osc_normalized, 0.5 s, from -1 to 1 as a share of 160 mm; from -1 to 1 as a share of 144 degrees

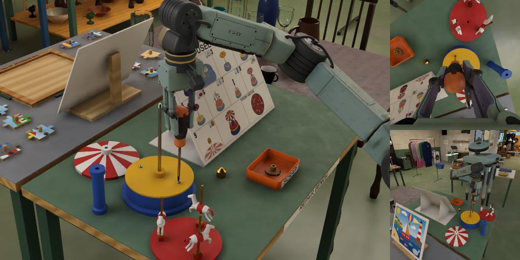R 666 280 229, -4 0 -100, 32 95 -1, 31. Base. Camera -20 1034 835, 55 -65 -52, -74 -67 4

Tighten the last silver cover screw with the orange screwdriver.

[0.000, -0.005, -0.042, 0.000, 0.000, 0.217, 0.62, 0.000, 0.000, 0.000]
